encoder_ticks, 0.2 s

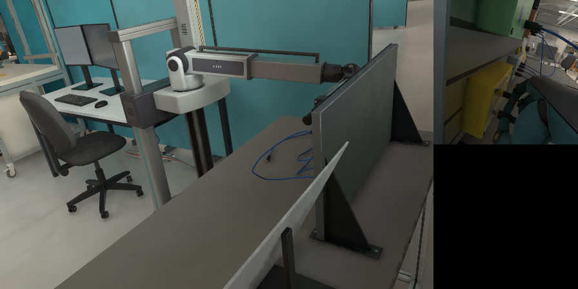R joints -18 83 275 -58 -74 117, 885 92 58, 46 -17 -87, 14 -96 26, 0, tips 19 36 104, 21 58 104, 7 32 73, -8 29 67, -17 31 59. Torso joints 633. Base. Camera 1387 -1028 592, -69 59 -42, 69 70 -15
1847,2997,275,1390,1207,3383,0,19,36,104,21,58,104,7,32,73,-8,29,67,-17,31,59,633,0,0,2048

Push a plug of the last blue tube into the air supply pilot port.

1847,2998,279,1390,1208,3381,0,21,51,94,23,43,94,7,32,72,-8,29,64,-16,31,58,633,0,0,2048
